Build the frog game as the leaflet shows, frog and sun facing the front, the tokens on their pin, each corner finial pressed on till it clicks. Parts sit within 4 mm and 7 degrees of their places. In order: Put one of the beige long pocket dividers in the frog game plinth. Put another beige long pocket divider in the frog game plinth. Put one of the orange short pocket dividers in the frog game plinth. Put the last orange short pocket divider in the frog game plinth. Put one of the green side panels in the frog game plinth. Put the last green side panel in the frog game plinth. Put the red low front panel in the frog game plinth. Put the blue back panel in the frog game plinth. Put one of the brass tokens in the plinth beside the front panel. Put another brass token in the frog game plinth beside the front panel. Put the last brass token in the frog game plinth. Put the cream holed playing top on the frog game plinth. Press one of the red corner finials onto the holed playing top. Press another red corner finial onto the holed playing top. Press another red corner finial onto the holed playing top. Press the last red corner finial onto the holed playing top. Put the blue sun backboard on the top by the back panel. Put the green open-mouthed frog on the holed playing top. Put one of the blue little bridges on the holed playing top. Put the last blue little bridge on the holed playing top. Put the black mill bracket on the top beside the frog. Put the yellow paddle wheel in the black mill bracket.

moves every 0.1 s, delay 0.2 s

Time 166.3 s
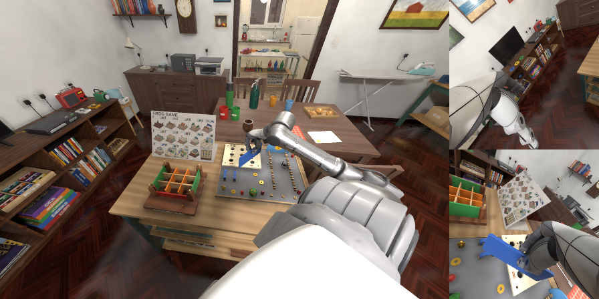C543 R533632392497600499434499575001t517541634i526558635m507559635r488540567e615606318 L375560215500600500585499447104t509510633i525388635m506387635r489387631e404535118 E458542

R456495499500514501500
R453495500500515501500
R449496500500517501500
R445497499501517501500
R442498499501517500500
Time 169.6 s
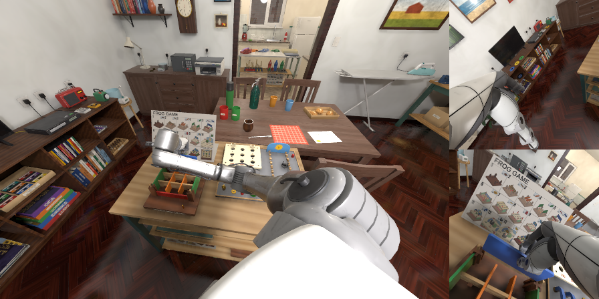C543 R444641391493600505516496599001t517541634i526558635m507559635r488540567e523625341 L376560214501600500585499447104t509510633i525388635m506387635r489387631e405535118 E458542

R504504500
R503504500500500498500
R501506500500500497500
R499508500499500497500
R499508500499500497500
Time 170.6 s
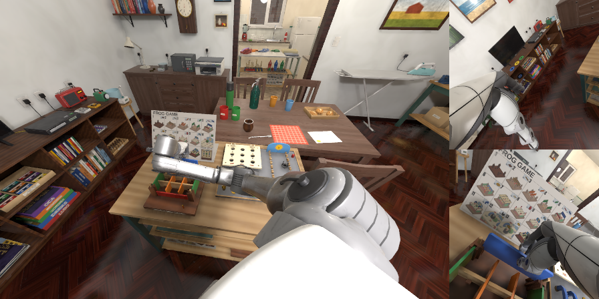C543 R444648391499600505516496599001t517541634i526558635m507559635r488540567e523626340 L376560214501600500585499447104t509510633i525388635m506387635r489387631e405535118 E458542

R500518500
R501522500
R502521500e503503496
R502517500e503502498
R502512500
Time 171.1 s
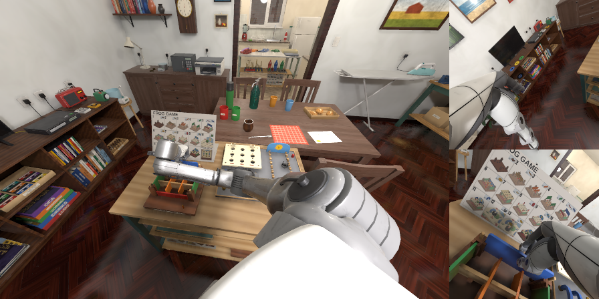C543 R444654391499600504516496599001t517541634i526558635m507559635r488540567e523627338 L376560214501600500585499447104t509510633i525388635m506387635r489387631e405535118 E458542

R501508500
R501505500
hold
hold
hold
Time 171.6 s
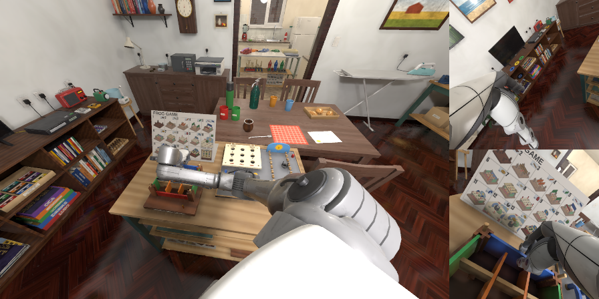C543 R444661391499600504516496599001t517541634i526558635m507559635r488540567e524628337 L376560214501600500585499447104t509510633i525388635m506387635r489387631e405535118 E458542

Rt502510497i499495498m500495498r500499501
Rt501503499i500498499m500498499
Rt500499500i500501500m500501500r500501500
Rr500501499
Ri500501500m500501500
Rt500499500i500501500m500501500
Rt500497500i500503500m500503500
Rt499493500i500508500m500507500r500501501
Ri499508500m500507500r501502503
Rt499497500
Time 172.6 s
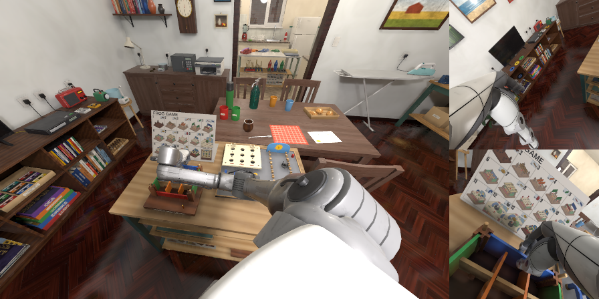C543 R444661391499600504516496599008t516537634i527562635m507562635r488540567e524629337 L376560214501600500585499447104t509510633i525388635m506387635r489387631e405535118 E458542

Rt500499500r500502503
hold
Rr500501501
hold
hold
R501495500
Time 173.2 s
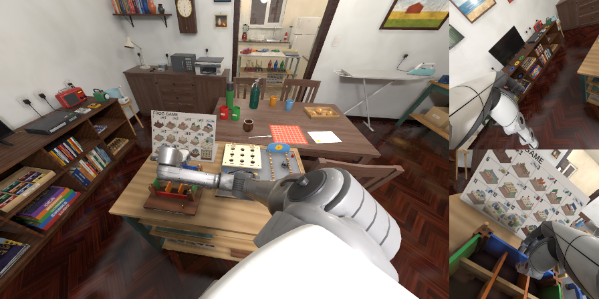C543 R444661391499600504516496599020t516533634i526569635m507568635r489543571e524629337 L376560214501600500585499447104t509510633i525388635m506387635r489387631e405535118 E458542

R501489500
R502483500
R502480500
R501484500
R501490500
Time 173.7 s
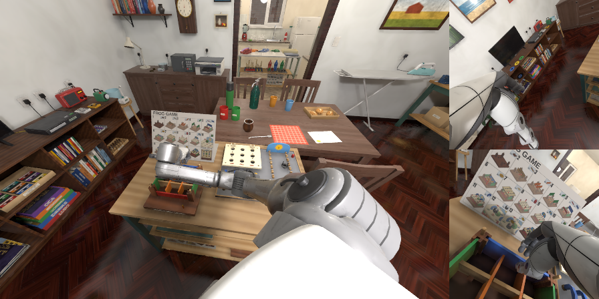C543 R444656391499600505516496599020t516533634i526569635m507568635r489543571e524628338 L376560214501600500585499447104t509510633i525388635m506387635r489387631e405535118 E458542

hold
hold
hold
R501499499t500499501i500502501m499500500
Rt498490502i499513503m499493496
Rt496475502i496528502m498480475
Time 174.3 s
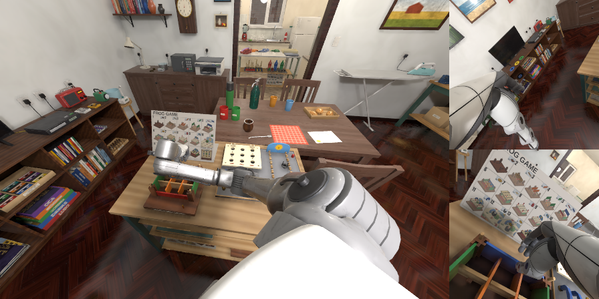C543 R444653391499600504516496599020t516533634i526569635m507568635r489543571e523627339 L376560214501600500585499447104t509510633i525388635m506387635r489387631e405535118 E458542

Rt494466499i492535498m499481459
Rt495468497i493529496m500490457
Rm501498476
Ri498506498m501500488
Rm501500494
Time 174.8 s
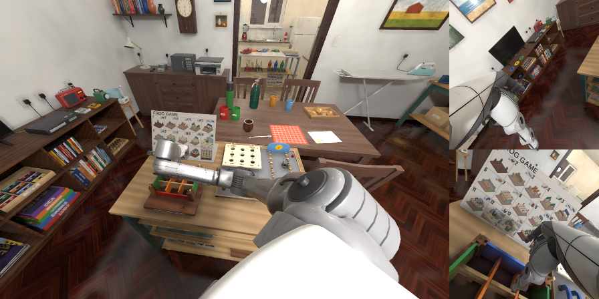C543 R444653391499600504516496599068t509495634i518610635m506547588r489543571e523627339 L376560214501600500585499447104t509510633i525388635m506387635r489387631e405535118 E458542

Ri499500500
R505495500t501506501i499498501
R510489499500498500500t501509501i499495500
R518486498500492500500t502511500i500491500
R528486497500484500500t502510500i500490500e540498509
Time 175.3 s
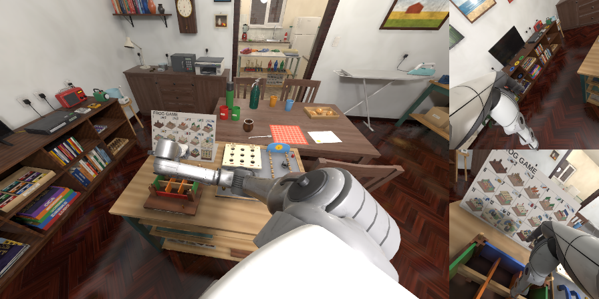C543 R445651391499600505515496599068t509494634i516609635m507548580r489543571e523627339 L376560214501600500585499447104t509510633i525388635m506387635r489387631e405535118 E458542

R535489496499476500500t502510498i500490499e555497510
R538493496499472500500t502510495i500490496e563494508
R537495496499470500500t502510492i500490492
R535496495499469500500t502510490i500491490
R534498495499469501500t502510493i500491492
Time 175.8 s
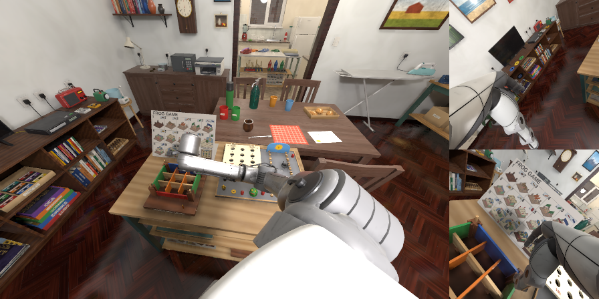C543 R461646389498600504477496597042t512511631i516591633m507548580r489543571e546626343 L376560214501600500585499447104t509510633i525388635m506387635r489387631e405535118 E458542

R533499496499469501500t502509496i501491496
R531499497499469500500t501507499i500496499
R530500497499469500500i501496500
R528500496499471501500t498493504i500498500
R525500497499474501500t499497503i501494499m500499498r500500498
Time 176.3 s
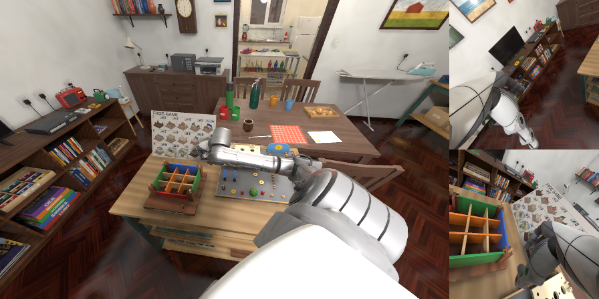C543 R478645387498600502427497568022t515525622i517578623m507548580r489543571e579614344 L376560214501600500585499447104t509510633i525388635m506387635r489387631e404535118 E458542

R523500498499475500500t500497499i500499500m500499500r500499500
R522500498499476500500t501501497m500500501r500500501
R521501498499478500500t501501498r500500501
R518501498499480500500t501504499
R516500498499482501500t500503500i500498500
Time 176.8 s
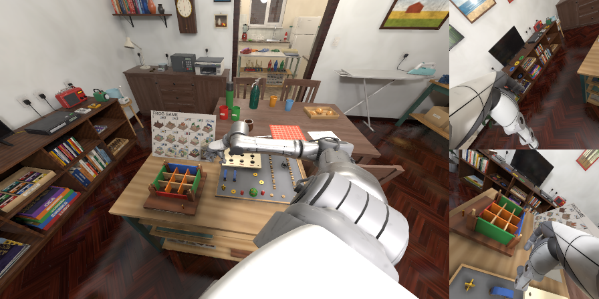C543 R489646385498600501405498530023t515521623i517575623m507547580r489543571e596594346 L376560214500600500585499447104t509510633i525388635m506387635r489387631e404535118 E458542

R516500498499482501500t500506499i501494499m500500498r500500498
R516501498499482500500t500502500i500500501m499500500r500501500
R516501499500482500500i500502500r500500501
R516501498500481500500m500500501r500500501
R518501498499480499500
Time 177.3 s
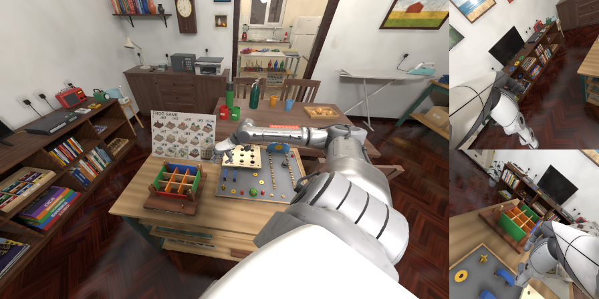C543 R499647384498600500400498491018t516526622i518573624m506547580r489544571e600582349 L376560214500600500585499447104t509510633i525388635m506387635r489387631e404535118 E458542

R519501498499479499500
R518502498500478500500
R519503497500476500500
R523503497499474499500
R525504497500471499500
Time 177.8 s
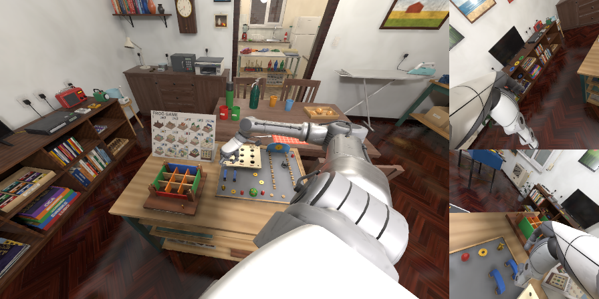C543 R508649383498600500412498453019t516526622i518575623m507547580r489544571e600580349 L376560214500600500585499447104t509510633i525388635m506387635r489387631e404535118 E458542

R526505496500470499500
R526506496500470499500
R527506496500469499500
R528507496500469499500e492499506
R528508496500469498500
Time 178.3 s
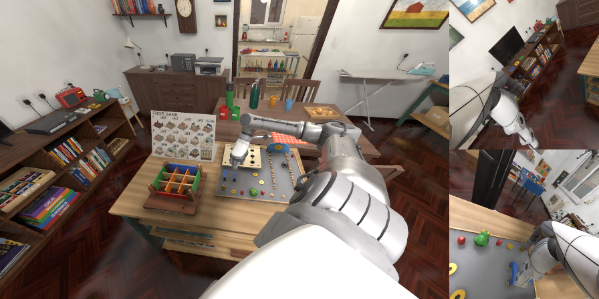C543 R522652381499600500449499414019t516526622i518575623m507547580r489544571e597581351 L376560214500600500585499447104t509510633i525388635m506387635r489387631e404535118 E458542

R529509496500469498500
R529511495500469499500
R531513495500469499500
R531515495501469499500
R530517496501471499500
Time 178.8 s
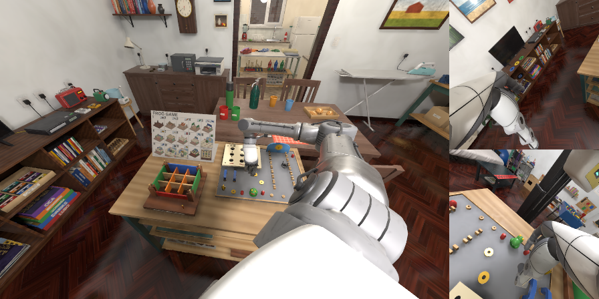C543 R538657379499600500505500400019t516526622i518575623m507547580r489544571e595581352 L376560214500600500585499447104t509510633i525388635m506387635r489387631e404535118 E458542

R527520496500474499500
R522521496500478499500
R515521497501484500500
R510519498501491500500
R505514498500496499500
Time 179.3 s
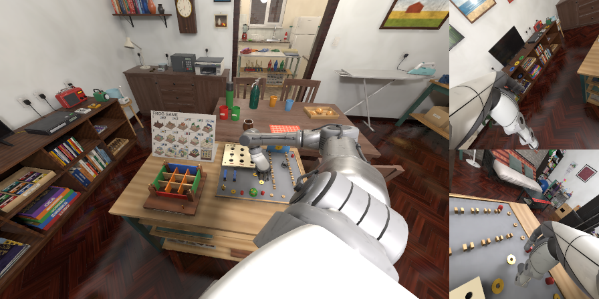C543 R552667378500600500551500414019t516526622i518575623m507547580r489544571e597583350 L376560214500600500585499447104t509510633i525388635m506387635r489387631e404535118 E458542

R502508499
hold
R501500499501500500500
hold
hold
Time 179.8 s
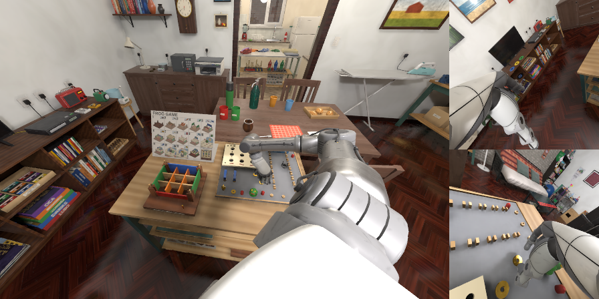C543 R554673377500600500556500417019t516526622i518575623m507547580r489544571e597586349 L376560214500600500585499447104t509510633i525388635m506387635r489387631e404535118 E458542

hold
R500500500
R499500500
R499499499
hold
R500499499
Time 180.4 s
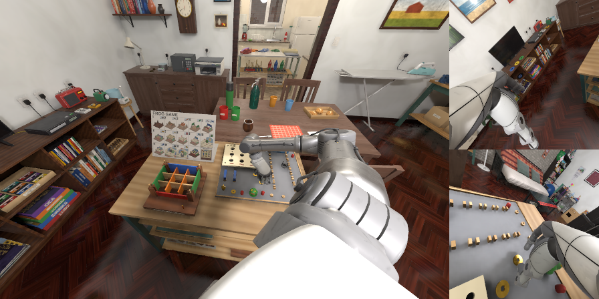C543 R553673378500600500556500417019t516526622i518575623m507547580r489544571e597586349 L376560214500600500585499447104t509510633i525388635m506387635r489387631e404535118 E458542

hold
R500500499
R501505499
R501511499
R501512499
R500510499
R500507499500500500500
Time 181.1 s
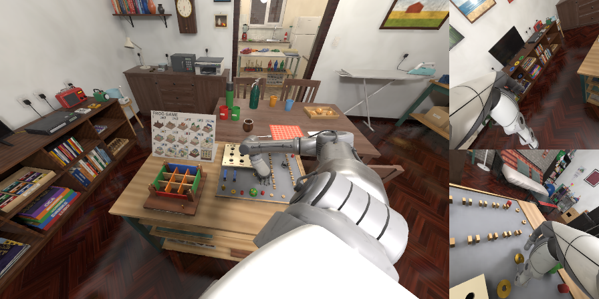C543 R553676377500600500556500417019t516526622i518575623m507547580r489544571e596588349 L376560214500600500585499447104t509510633i525388635m506387635r489387631e404535118 E458542

R500504499
R501502499
hold
hold
Ri500500501
Rt500502500i500499501
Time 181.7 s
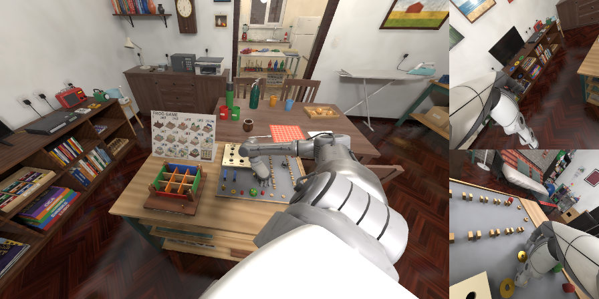C543 R553680377500600500556500417019t516526622i518575623m507547580r489544571e595591349 L376560214500600500585499447104t509510633i525388635m506387635r489387631e404535118 E458542

Rt501505500i500496501
hold
R500500500t501505500i501495500
Rt501505500i501494500
Ri501494500
Rt500499500i500495500
Rt500499500i500497500
